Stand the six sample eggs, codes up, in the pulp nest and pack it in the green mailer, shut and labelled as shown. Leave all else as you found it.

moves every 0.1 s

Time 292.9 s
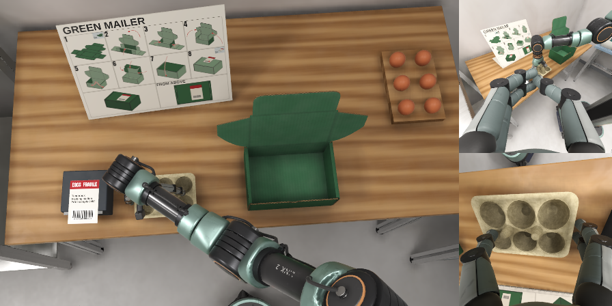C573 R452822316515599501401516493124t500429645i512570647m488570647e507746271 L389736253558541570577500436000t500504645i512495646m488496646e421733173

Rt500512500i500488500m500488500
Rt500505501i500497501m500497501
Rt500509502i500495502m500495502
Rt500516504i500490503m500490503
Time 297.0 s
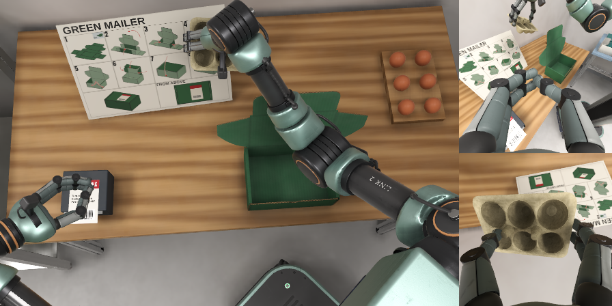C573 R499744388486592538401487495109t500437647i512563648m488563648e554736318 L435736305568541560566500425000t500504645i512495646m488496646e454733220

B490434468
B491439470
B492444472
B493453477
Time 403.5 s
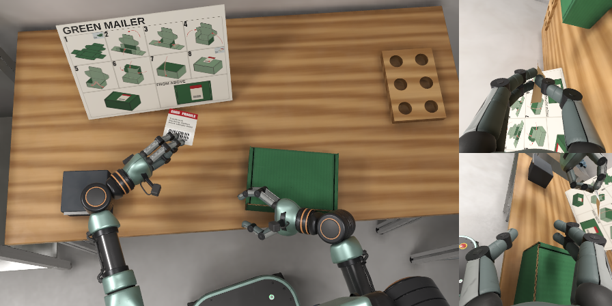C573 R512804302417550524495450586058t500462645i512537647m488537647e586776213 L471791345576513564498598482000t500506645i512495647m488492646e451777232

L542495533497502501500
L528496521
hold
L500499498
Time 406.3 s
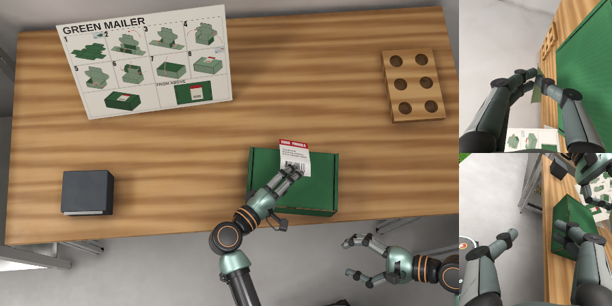C573 R577804272415550518489450586058t500462645i512537647m488537647e655776189 L543789321571516568498598480000t500506645i512495647m488492646e525774207

B477475505
B484482503
B492491502
Li500510495m500506498
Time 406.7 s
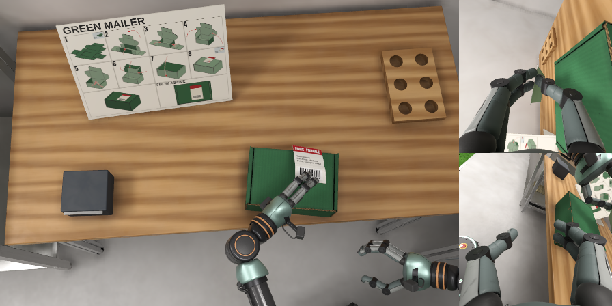C573 R584804268415550517488450586058t500462645i512537647m488537647e665776186 L550789317571516569498598480000t500506645i512495647m488492646e535774203

hold
hold
hold
hold
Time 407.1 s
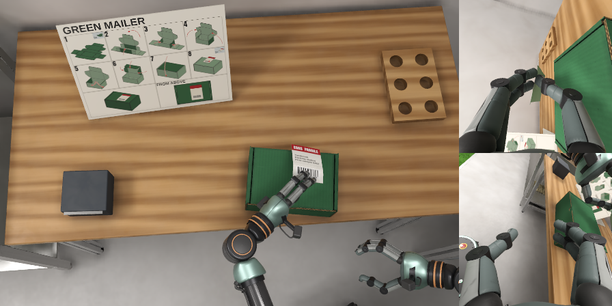C573 R583804269415550517488450586058t500462645i512537647m488537647e665776186 L548790318571516569498598480000t500506645i512495647m488492646e535774203

hold
hold
hold
hold
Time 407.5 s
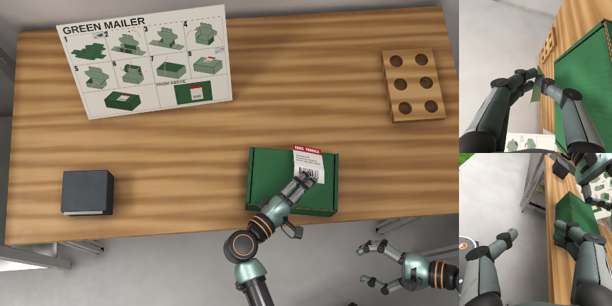C573 R583804269415550517488450586058t500462645i512537647m488537647e665776186 L549790317571516569498598480000t500506645i512495647m488492646e535774203

hold
R494494518494501500500t500505500i500495500m500495500 L495499494
R488489538488503501500 L490498490500499500500
R484486550485504501500t500505500i500495500m500495500 L491500492
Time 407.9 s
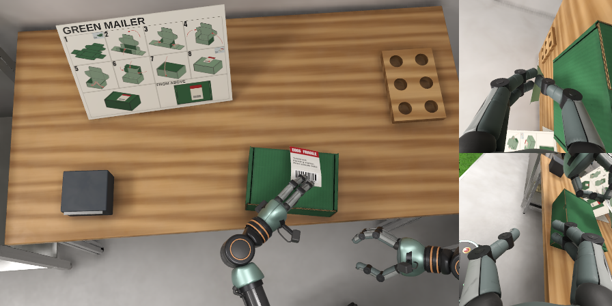C573 R580802279415551514490460591050t500466645i512534647m488533647e663779195 L546789315570516569498598479000t500506645i512495647m488492646e534775201

R484487549485504500500t500505500i500494500m500495500
R484486547485504500500t500505500i500494500m500495500 L500499499
R484485547485505499500t500505500i500494500m500494500 L501498498
R485486546486505499500t500505500i500494500m500494500
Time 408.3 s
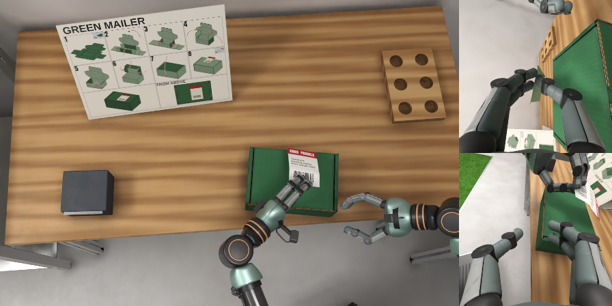C573 R573796299416554507496481598038t500472645i512527647m488528647e655782220 L546790315570516569498598479000t500506645i512495647m488492646e533775200

R484486547486505499500t500505500i500494500m500494500
R485487546486506499500t500505500i500494500m500494500
R484486548486506498500t500505500i500494500m500494500
R484487546487506498500t500505500i500494500m500494500
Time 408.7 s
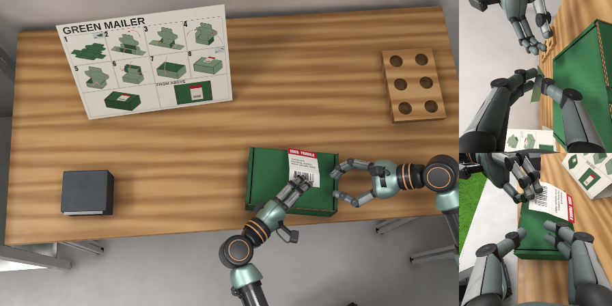C573 R567791319417556502503501600025t500478645i512520647m488521647e646777242 L546790315570516569498598479000t500506645i512495647m488492646e533775200

R485486544488506498500t500505500i500494500m500494500
R491491527492505499500t500505500i500494500m500494500
Rt500505500i500494500m500494500
Rt500505500i500494500m500494500
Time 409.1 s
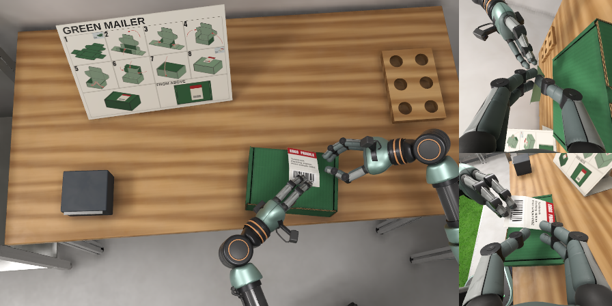C573 R563789329418557501509511599013t500484645i512513647m488514647e640770255 L546790315570516569498598479000t500506645i512495647m488492646e534775200

R501498498t500505500i500494500m500494500
Rt500505500i500494500m500494500
Rt500505500i500494499m500494499
Rt500505500i500495499m500494499
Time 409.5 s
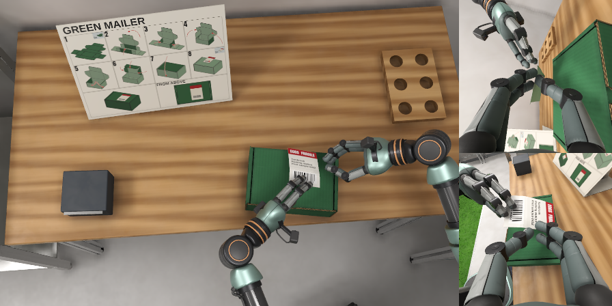C573 R563789328418557501509511599001t500489645i512507647m488508647e640770255 L546790315570516569498598479000t500506645i512495647m488492646e533775200

R497502499t500505500m500496500 L501502499499500500500
R491506500t500501500i500499500m500499500 L503508498497500500500
R487509501t500503498i500497499m500497499 L503513499496500501500
R485509502t500507497i500494498m500494498 L502515499495500501500
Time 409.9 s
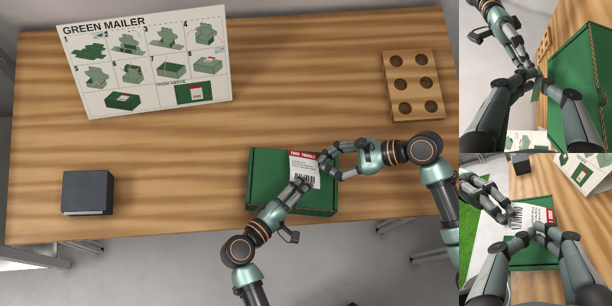C573 R560791329418557501509511599000t500493645i512505646m488504646e638770255 L547793315570518569498597476000t500506645i512495647m488492646e534775200

R485510502t500510495i500491496m500492496 L501512499492500501500
R485510501t500507498i500494498m500495498 L501511499486500501500t500491496i500509496m500507497
R486510501t500501500i500499500m500499500 L500509499483500501500
R487509502 L498508498483500502500
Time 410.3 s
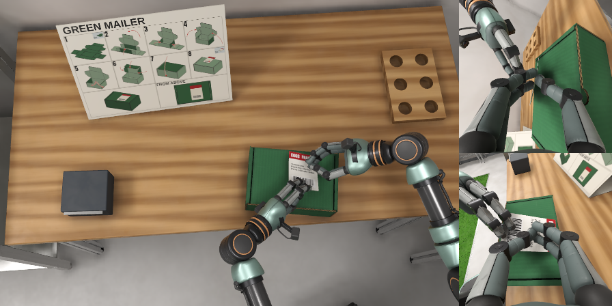C573 R554796330418557501509511599000t500494645i512503646m488503646e633768256 L547799315570531564497591460000t500506645i512495647m488492646e534774203

R486510502 L498508497484500502500
R485510501 L498506498486500501500
R489511501 L498503498490500501500
R494515500 L499500498495500501500
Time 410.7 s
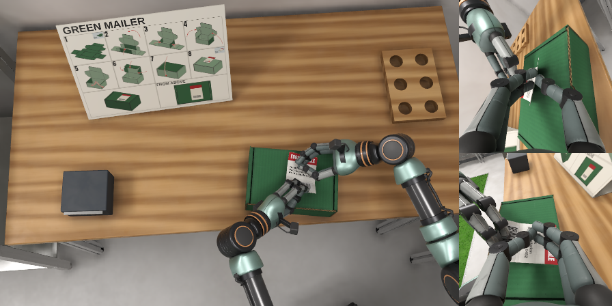C573 R548801331418557501509511599000t500494645i512503646m488503647e629766257 L545802314569545557495581442000t500507645i512495647m488492646e533773206

R499515499
R501512498
R502510499
R502512499
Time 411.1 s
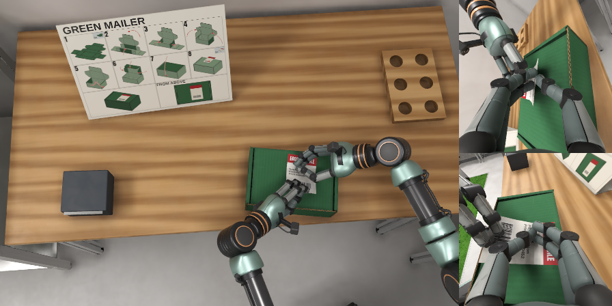C573 R548806331417556502509510599000t500494645i512503646m488501645e628766258 L546802314569545556495581441000t500507645i512495647m488492646e533772206

R502512499 Lt500495498i500505498m500503499
R502511497t500503499 Lt500499500i500501500m500499500
Lt500501500i500498500m500498500
L500500500t500503500i500497500m500497500
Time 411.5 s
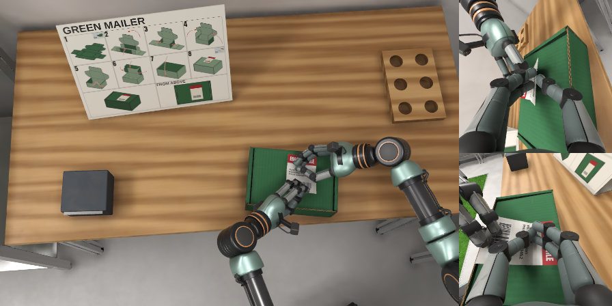C573 R548806332417556502509509599000t500493645i512503646m488500645e628765258 L546802314569545556495581442000t500508646i512494647m488491646e533772206

Lt500504500i500496500m500496500
Rt500502499m500502501 Lt500508500i500492500m500493500
Lt500508499m500496500
Lt500507499
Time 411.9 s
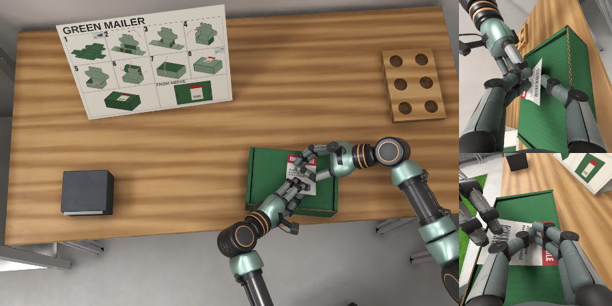C573 R547806332417556502509510599000t500493645i512503646m488500644e628765258 L546802314569545557495581442013t500516645i512487647m488486646e533772206

Lt500505499
Rm500503502
L500499500494500500500t500501500
L500499501484500501500t500499500
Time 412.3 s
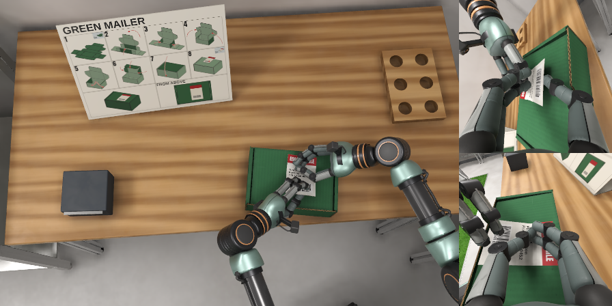C573 R547806332417556502509510599000t500493645i512503646m488500644e628765258 L546802314569548554495578437017t500520645i512485647m488486646e533772207

Rt500502499 L501500503477500502500t500498500
L501501503475500502500t500498500
L500503501476500502500
L500503500479500502500t500498501
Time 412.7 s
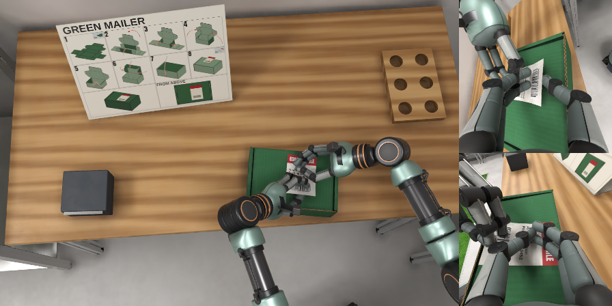C573 R547806332417556502509510599000t500493645i512503646m488500644e628765258 L546803314568565534493552415015t500517645i512485647m488486646e531765218

Rm500503502 L500503498484500502500
Rt500501499 L500503497491500501500
L500502496495500501500
L500501495
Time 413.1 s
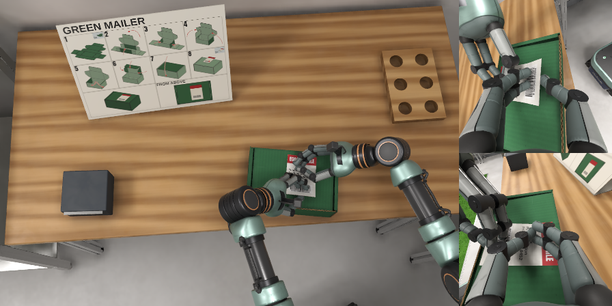C573 R547806332417556502509510599000t500492645i512503646m488500644e628765258 L546805313567570526492541409013t500515646i512485647m488485646e531761222

Rm500504502 L500499493
L500500491t500502500m500501500
L499497489502501499500t500503500
L499493486506501499500t500504500
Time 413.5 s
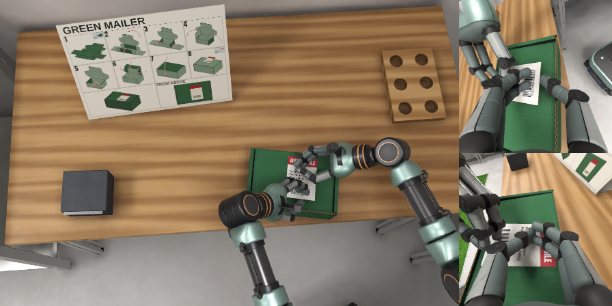C573 R547806331417556502509510599000t500492645i512502646m488498642e628765258 L546804310567570526492541409014t500515646i512485647m488484647e531763220

Rt500502499 L492485484512500499500t500501500
Rm500506503 L482476482516500498500
L473469480519500498500
Rt500501499 L471468480520500498500
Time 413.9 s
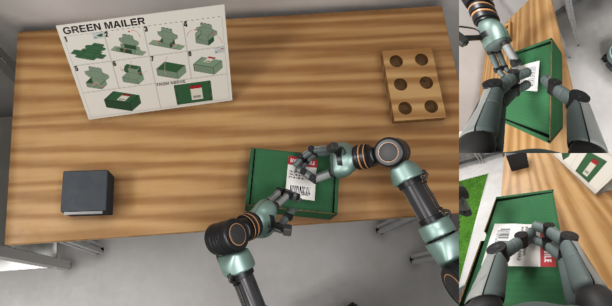C573 R547806331417556502509510599000t500492644i512502646m488498642e628765258 L538794303568560542493562422014t500516645i512485647m488485647e529771207

L478475484517500498500
L489486492
hold
Rm500506504
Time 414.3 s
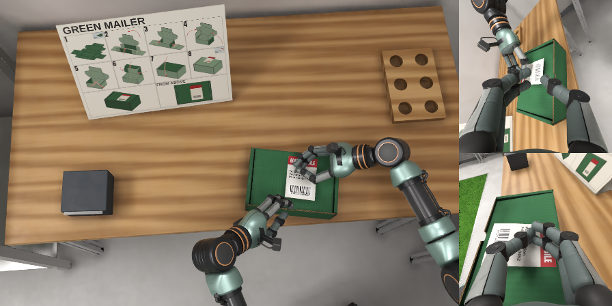C573 R547806331417556502509510599000t500491644i512502646m488498642e628765258 L533788300569554548494571429014t500516645i512485647m488485647e524774200

hold
Rm500507504
hold
L500500501
Rt500501500
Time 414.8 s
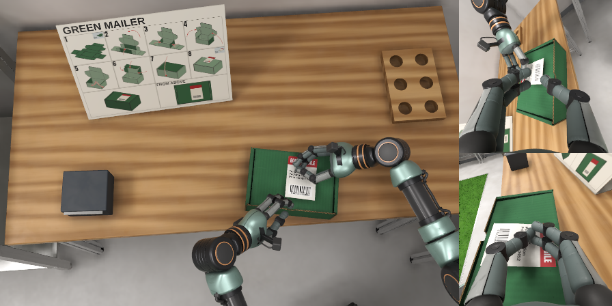C573 R547806331417556502509510599000t500491644i512502646m488498642e628765258 L533789300569554548494571429014t500516645i512485647m488485647e524774200

hold
hold
R503500496m500508504 Lt500508500i500491500m500492500
R502493493 Lt500513500i500487500m500487500
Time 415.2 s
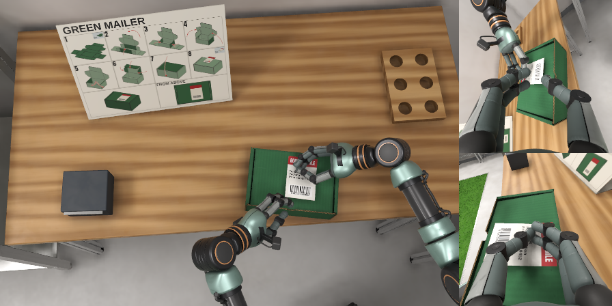C573 R548806331418557501509510599000t500492644i512502646m488501644e628766258 L533789300569554548494571429022t500520646i512482647m488482647e524774200

R501492484500501499500
R501492477500502500500m500503501
R501500479t500504498i500497498m500497499
R500505489t500508496i500494497m500493497
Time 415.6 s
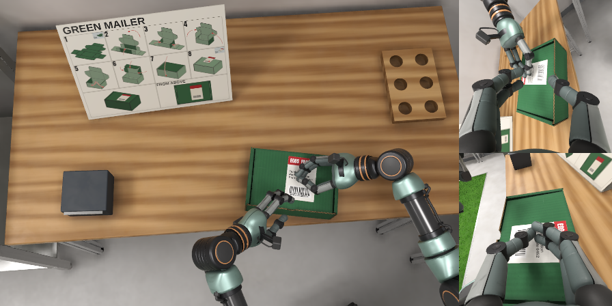C573 R548804324418557503511511599000t500492644i512502646m488505646e629771250 L533789300569554548494571429040t500529646i512473647m488472647e524774200

R500509496t500508496i500494497m500493497
R501510498t500501500i500499500m500499500
Rt500499501i500501500m500501501
R501505497m500502502
